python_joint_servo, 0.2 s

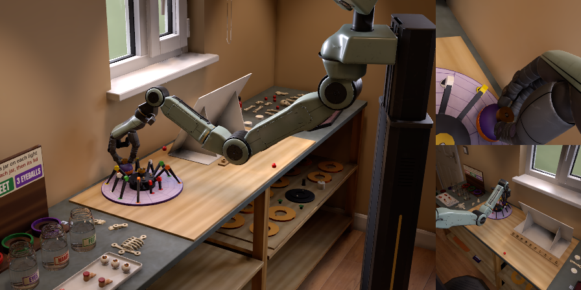R joints 18 47 74 13 -87 -19, 804 -163 95, -1 1 -100, 100 7 -1, 19, tips 19 38 148, 31 76 149, 8 75 149, -13 48 77. Torso joints 479. Base. Camera 281 1857 979, 9 -92 -37, -100 -10 1
arm.servo_j([0.309, 0.818, 1.292, 0.231, -1.510, -0.323])
arm.gripper.move(0.019)
arm.move_thumb(0.019, 0.038, 0.148)
arm.move_index(0.031, 0.076, 0.149)
arm.move_middle(0.008, 0.075, 0.149)
arm.move_ring(-0.013, 0.048, 0.077)
torso.move(0.479)
base.move(0.000, 0.000, 0.000)

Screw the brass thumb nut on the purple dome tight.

arm.servo_j([0.247, 0.783, 1.363, 0.000, -1.506, -0.003])
arm.gripper.move(0.004)
arm.move_thumb(0.021, 0.048, 0.145)
arm.move_index(0.030, 0.072, 0.148)
arm.move_middle(0.008, 0.070, 0.148)
arm.move_ring(-0.013, 0.048, 0.073)
